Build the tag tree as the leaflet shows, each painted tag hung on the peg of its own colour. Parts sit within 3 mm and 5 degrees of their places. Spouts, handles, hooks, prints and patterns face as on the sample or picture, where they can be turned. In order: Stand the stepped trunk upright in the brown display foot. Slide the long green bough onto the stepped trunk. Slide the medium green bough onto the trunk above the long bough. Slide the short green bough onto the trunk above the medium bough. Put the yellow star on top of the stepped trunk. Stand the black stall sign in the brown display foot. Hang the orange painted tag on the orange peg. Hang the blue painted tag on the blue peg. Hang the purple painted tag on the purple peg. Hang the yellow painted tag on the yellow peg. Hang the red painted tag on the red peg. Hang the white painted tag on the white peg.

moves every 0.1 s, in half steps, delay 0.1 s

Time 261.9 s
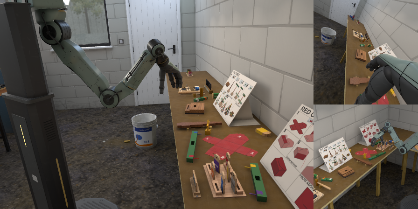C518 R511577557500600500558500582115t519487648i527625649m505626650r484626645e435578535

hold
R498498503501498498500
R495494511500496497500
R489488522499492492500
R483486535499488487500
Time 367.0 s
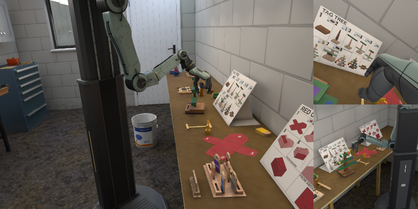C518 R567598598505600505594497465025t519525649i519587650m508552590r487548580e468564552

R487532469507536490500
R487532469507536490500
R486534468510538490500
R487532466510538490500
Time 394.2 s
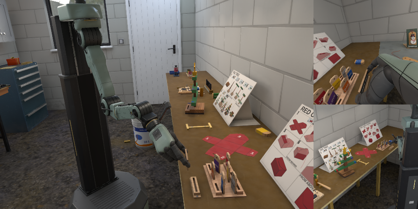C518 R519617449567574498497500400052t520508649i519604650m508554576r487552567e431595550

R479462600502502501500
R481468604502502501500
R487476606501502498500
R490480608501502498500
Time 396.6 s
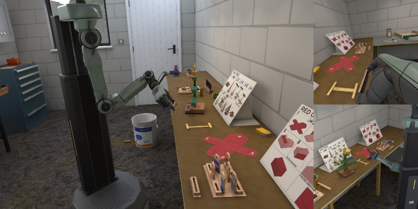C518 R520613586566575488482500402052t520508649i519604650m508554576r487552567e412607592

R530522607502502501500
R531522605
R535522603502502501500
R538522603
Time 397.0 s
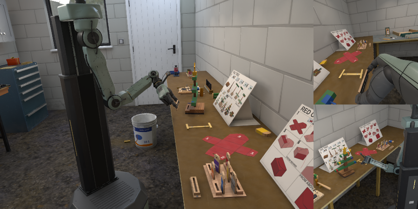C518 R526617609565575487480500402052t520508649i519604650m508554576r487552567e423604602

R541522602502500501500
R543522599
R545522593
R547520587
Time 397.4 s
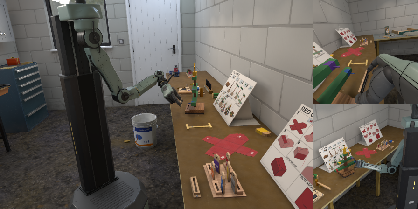C518 R534622631565575485479499402052t520508649i519604650m508554576r487552567e436598616

R548518578
R546516567
R538516551
R523516531
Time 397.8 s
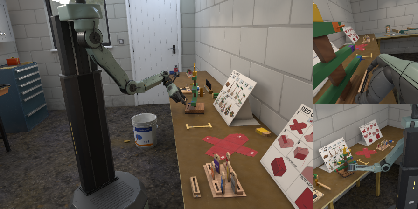C518 R544627649565575485479499402052t520508649i519604650m508554576r487552567e448588629

R510512514
R502504504
hold
R500500500
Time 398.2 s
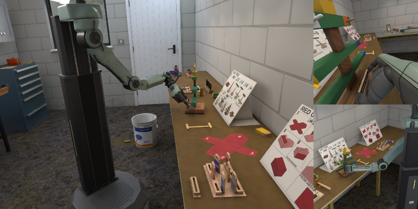C518 R547629653565575486479500402052t520508649i519604650m508554576r487552567e451584633

hold
R503502500
R506506499502502501500
R506512499
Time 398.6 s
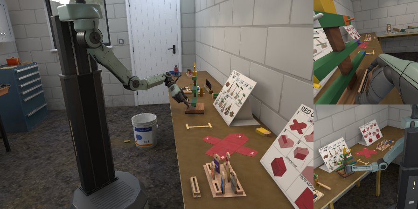C518 R548630653565575487479500402052t520508649i519604650m508554576r487552567e451584633

R503514500
R501516498
R500516500
R500516500
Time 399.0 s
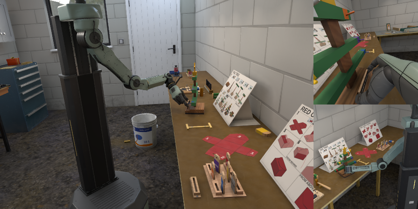C518 R549633653564575486479501402052t520508649i519604650m508554576r487552567e452583634

R500514500
R500510500
hold
hold
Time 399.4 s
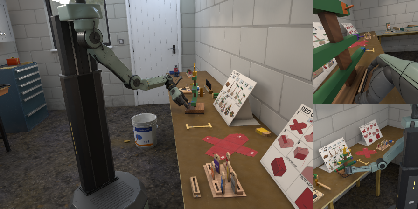C518 R549635653564575486479501402052t520508649i520604650m508554576r487552567e453582634

hold
Rt500508500i501491500
Rt500501500i500499500
Rt500499500i500501500
hold
Rt500499500i500501500
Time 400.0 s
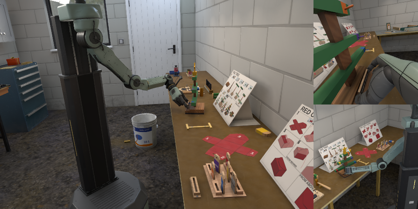C518 R549636653564575486479501402054t520507649i520606650m508554576r487552567e453582634

Rt500499500
Rt500496500i500504500
Rt500492500i500508500m500499506r500498505
Rm500499507r500496508
Ri500504500m500500507r500497508
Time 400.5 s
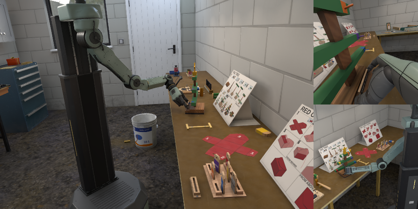C518 R549636653564575487479501402060t520503649i520610650m508553577r487552568e453582634

Rm500500507r500499507
Rm500500506r500500505
R497496500m500499505
R490488503t500501500m500500503
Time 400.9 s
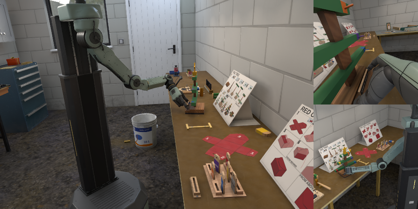C518 R549636653564575487479501402067t520498649i520614650m508553587r487549578e453582634

R480474503t500504500i500497500
R468456500t500507500i500494500
R466444489498500499500t500509500i500491500
R473438469498498496500t500510500i500490500
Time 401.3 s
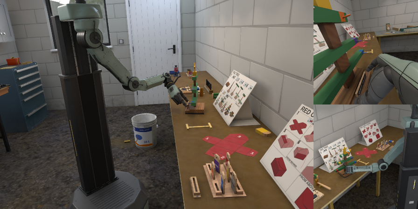C518 R544630653564576487479501402061t520502649i520611650m508553590r487549579e449585632

R480438449499496494500t500511500i500489500
R481444430499496494500t500511500i500489500
R479448415499498494500t500510500i500489500
R480458403497498493500t500504500i500499500
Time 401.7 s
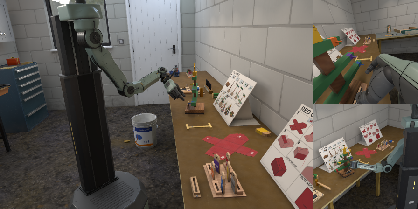C518 R539617644567574489482501402042t520514649i520598650m508553590r487549579e442593624

R483468395497498493500t500503500i500496500m500500499
R484478391497498493500t500498500i500499500m499500500
R485482389t500502500i500495500
R487488390498498496500t500504500m500500501
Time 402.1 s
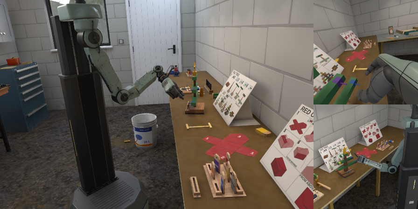C518 R536609621570571490484502401034t520519649i520592650m508553589r487549579e433601610

R488494389499498494500
R488498389497498493500i500496500m501500500
R488500389t500508499i501490499m500500497r500500498
R489504390498498496500t499501500i499500500m499500500r500500501
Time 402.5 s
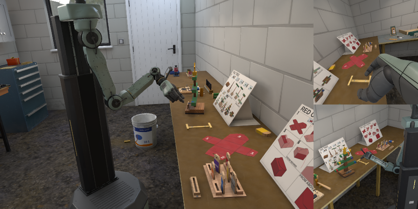C518 R533607597572568491487502401029t520523649i520589650m508552590r487549579e422605598

R491506391498498496500i499502500m500500501r500500501
R491508391498500496500i499505500
R492510389499500494500
R492512389499498494500
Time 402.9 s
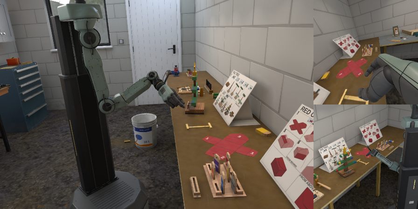C518 R532608573574567492488501401027t519524649i520588650m508552590r487549580e413607591

R492514389
R492514389498500496500
R495516389498500496500
R497518390498500496500
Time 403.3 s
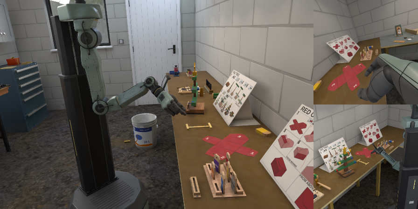C518 R530610549576564494490502400028t519524649i520589650m508552590r487549580e407607588

R497518390499498494500
R497520390
R497520390498500496500
R499522390498500496500
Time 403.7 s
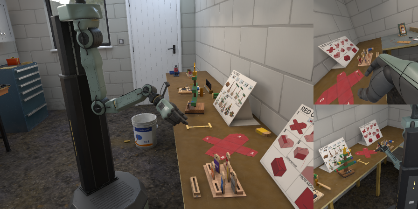C518 R530614525578562495493502400028t519524649i520589650m508552590r487549580e407607587

R499522390500500497500
R499522390500500497500
R502522389498498496500
R502524389498498496500
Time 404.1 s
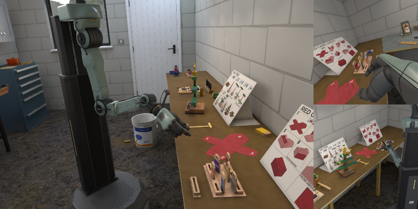C518 R530618501580560496494501400028t519524649i520589650m508552590r487549580e414606582

R502524389501500496500
R505524389501500496500
R507526390498498496500
R508526391498498496500
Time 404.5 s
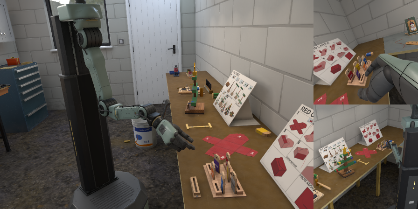C518 R531623477582557498496501400028t519524649i520589650m508552590r487549580e422604570

R510524392501498496500
R512520403501498496500
R512518418500500497500
R510514441498500499500
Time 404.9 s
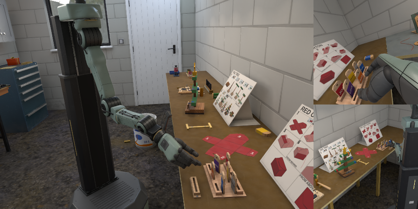C518 R533628455584554500499501400028t519524649i520589650m508552590r487549580e430597554

R508508464498500499500
R504504483
hold
hold
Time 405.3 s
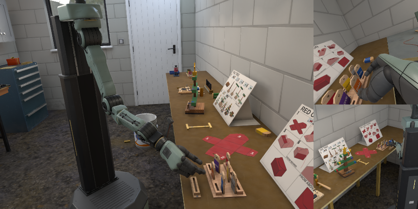C518 R535630446585553500500500400028t519524649i520589650m508552590r487549580e434593546

hold
R507504500
R513506499
R524512497
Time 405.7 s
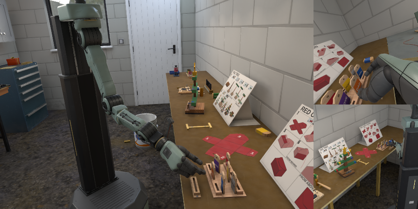C518 R535631446585553500500500400028t519524649i520589650m508552590r487549580e435592546

R533518499
R537520499
R534520500
R524514500
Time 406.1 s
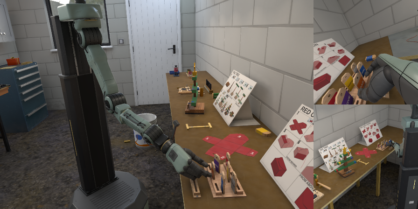C518 R542634446585553500500500400028t519524649i520589650m508552590r487549580e439589543

R513508499
R506504499
hold
hold
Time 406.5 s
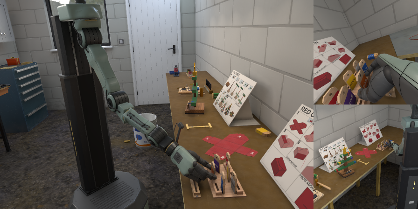C518 R545636445585553500499500400028t519524649i520589650m508552590r487549580e443586540

Rt500503500i500499500
Rt500506500i500496500
Rt500506500
Rt500505500i500496500
Rt500500499i499500500
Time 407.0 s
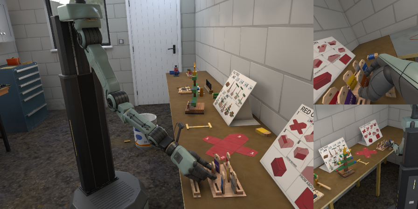C518 R545636445585553500499500400023t519528649i520586650m508552590r487549580e443586540

Rt500504499i500495499m500500499r500500499
Rt501509498i502491498m500499496r500500496
Rt501513498i502487498
Rm500500496r500500496
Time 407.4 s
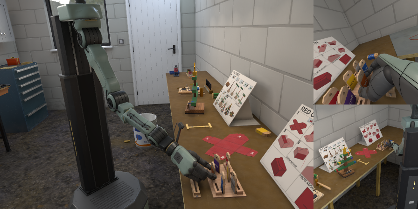C518 R545636445585553500499500400021t519529648i520585650m508552589r487549579e443586540

R502494501m500500496r500500497
R500488500m500500496r500500497
R500480500m500500496r500500497
R500476500m500500496r500501497
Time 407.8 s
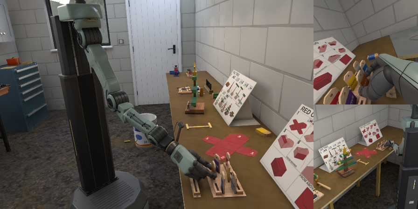C518 R545635445585553499499500400020t520530649i520585650m508552583r487549574e442587541

R502478501
R500486503m500500496r500501497
R499494502
Rm500501498r500501497
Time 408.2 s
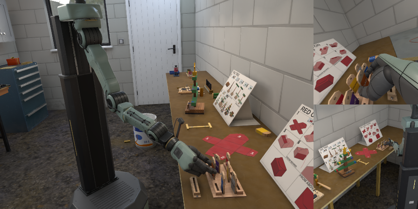C518 R545631446585553499499500400020t520530649i520585650m508552579r487550571e442588542

R500500500
Rm500502499r500501498
R500498500
R500490503
R499476504
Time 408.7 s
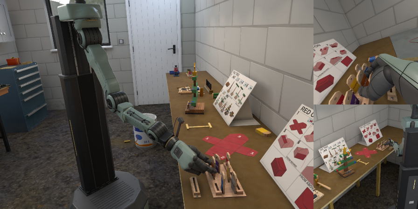C518 R545630446585553500499500400021t520530649i520585650m508554576r487551567e442588542

R499454509500502500500
R500434514
R499418529500502500500
R497410539502504501500
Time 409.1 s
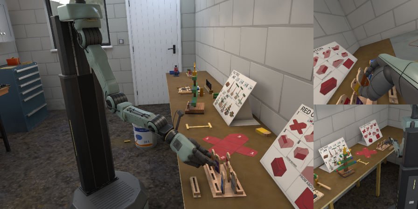C518 R545621448585553499498500400021t520530649i520585650m508554576r487551567e440590545

R496410554
R497416567499502502500
R494426579499502502500
R495432587502502501500
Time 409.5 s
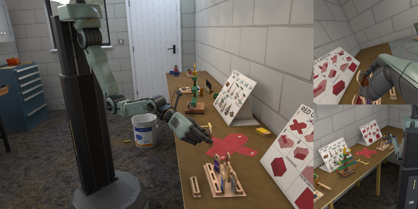C518 R544602459584554496495500400021t520530649i520585650m508554576r487551567e438594552

R495442594502502501500
R496452600
R496460603500500500500
R495466604499502502500
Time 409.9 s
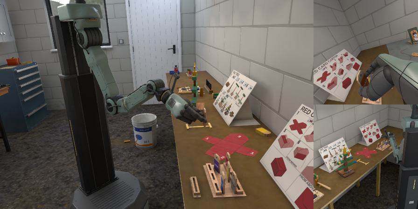C518 R542589479583555494493500400021t520530649i520585650m508554576r487551567e435599562

R494472606
R494476609502500501500
R496482610502500501500
R496486610502500501500
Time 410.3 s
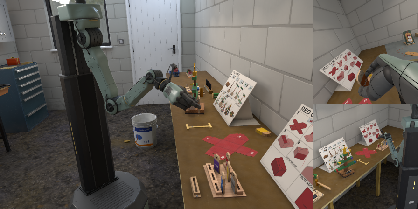C518 R540582502583556492490500400021t520530649i520585650m508554576r487551567e432602573

R496490610502500501500
R498492611500500503500
R497494613500500503500
R497498613500500503500
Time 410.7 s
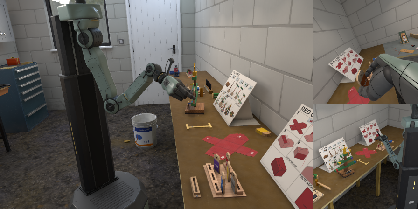C518 R539579525582556490489500401021t520530649i520585650m508554576r487551567e428604581

R499500612500500503500
R499502612502500501500
R499504612502500501500
R499506612500500503500
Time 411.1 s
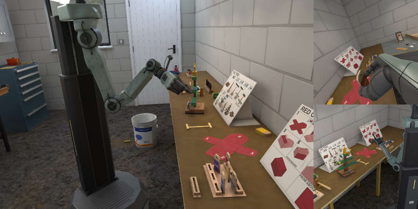C518 R537578549582557489487500401021t520530649i520585650m508554576r487551567e426605588

R499508612500500503500
R501510613500500503500
R503510614500500503500
R504512613500500503500
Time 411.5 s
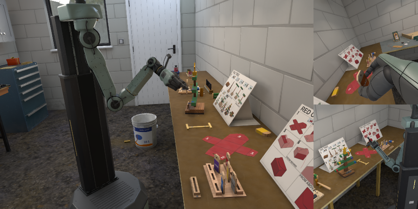C518 R536579573581558487485500401021t520530649i520585650m508554576r487551567e427604595

R504512613500500503500
R507514612500500503500
R507516612500502503500
R508516613
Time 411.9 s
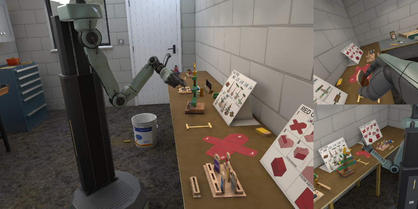C518 R536582597580558486483499401021t520530649i520585650m508554576r487551567e431602603

R508516613502500504500
R511516613502500504500
R515516611500502503500
R518518606500502503500
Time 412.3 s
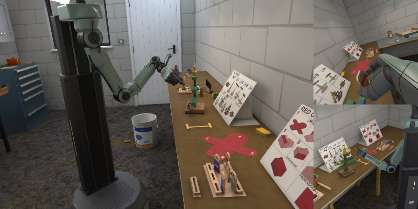C518 R537585622579559484481500402021t520530649i520585650m508554576r487551567e437598615

R520516593500502503500
R523512575
R523508543503500502500
R522504513
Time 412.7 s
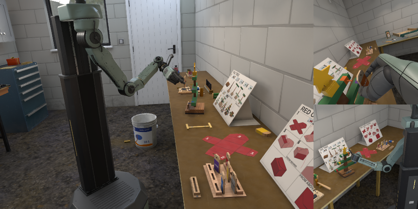C518 R542588642578560481478499403021t520530649i520585650m508554576r487551567e444590628

R516502499
hold
hold
hold
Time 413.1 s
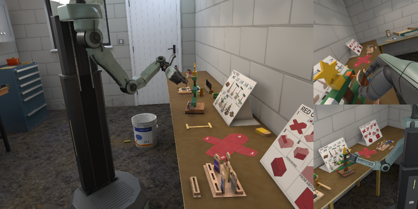C518 R545589644577561482478500402021t520530649i520585650m508554576r487551567e446588629

R506500499498500499500
R512502496497500498500
R515502496
R515502496498500499500
